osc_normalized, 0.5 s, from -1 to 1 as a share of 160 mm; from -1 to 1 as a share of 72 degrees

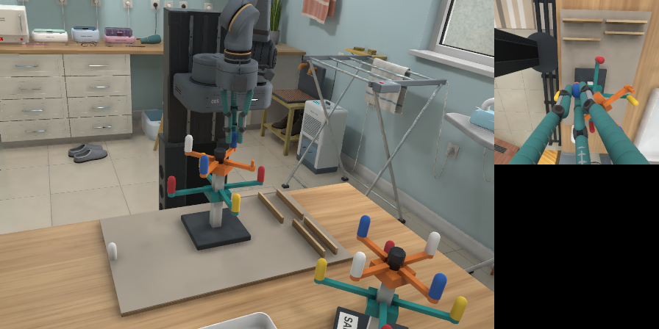R 406 -62 1071, -2 5 -100, 71 70 2, 17. Base. Camera 1320 -473 1467, -81 40 -43, 41 91 9

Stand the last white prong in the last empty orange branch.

[-0.001, 0.002, 0.004, -0.003, -0.001, 0.000, 0.54, 0.000, 0.000, 0.000]
